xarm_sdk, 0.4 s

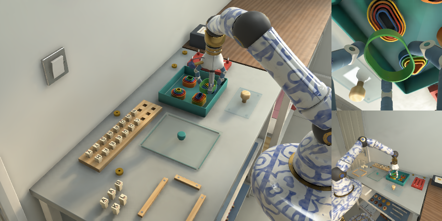R 512 -250 83, 0 -1 -100, 43 -90 1, 65, tips 0 -40 147, 35 20 147, -35 20 146. Base. Camera 131 811 864, 37 -68 -64, -87 -49 2
arm.set_servo_cartesian([512.0, -250.0, 82.9, 179.4, 0.1, 25.3])
arm.set_gripper_position(389)
arm.move_thumb(0.0, -40.1, 146.6)
arm.move_index(35.4, 20.4, 146.6)
arm.move_middle(-35.1, 20.3, 146.2)
base.move(0.0, 0.0, 0.0)

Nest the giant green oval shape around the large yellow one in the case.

arm.set_servo_cartesian([531.5, -215.1, 71.9, 179.7, 0.0, 30.0])
arm.set_gripper_position(300)
arm.move_thumb(0.0, -37.3, 146.0)
arm.move_index(31.0, 17.8, 145.8)
arm.move_middle(-31.5, 18.5, 145.5)
base.move(0.0, 0.1, 0.0)
